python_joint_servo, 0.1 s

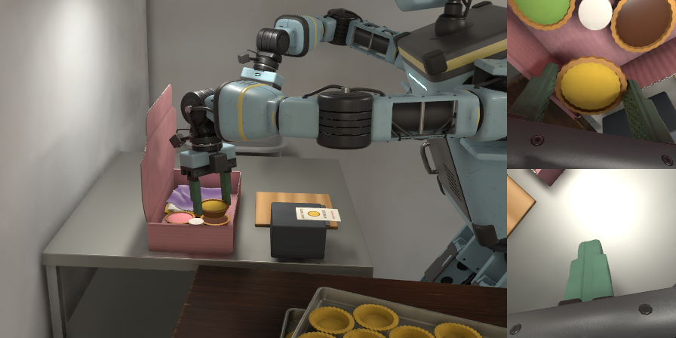R joints 131 49 -106 104 101 -60 -2, 546 -186 174, 25 34 -91, 82 -57 1, 0. L joints 114 25 -97 62 93 -93 -11, 613 224 86, -10 10 -99, -74 -68 1, 64. Torso joints 433. Base. Camera 509 1333 580, 2 -94 -35, -100 -3 3
right.servo_j([2.291, 0.856, -1.842, 1.818, 1.762, -1.053, -0.038])
right.gripper.move(0.000)
left.servo_j([1.998, 0.430, -1.691, 1.079, 1.618, -1.616, -0.185])
left.gripper.move(0.064)
torso.move(0.433)
base.move(0.000, 0.000, 0.000)

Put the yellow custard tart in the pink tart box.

left.servo_j([1.977, 0.431, -1.694, 1.077, 1.599, -1.591, -0.199])
